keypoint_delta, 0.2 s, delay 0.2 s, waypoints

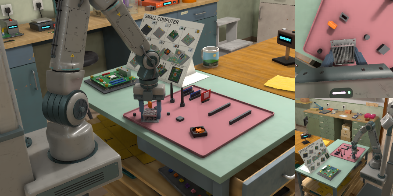R -21 607 1187, 0 100 0, 98 0 -18, 51. Base. Camera 626, -2 41 91, 100 6 0

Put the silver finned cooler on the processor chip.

R496464509510501498490501502 B500500500
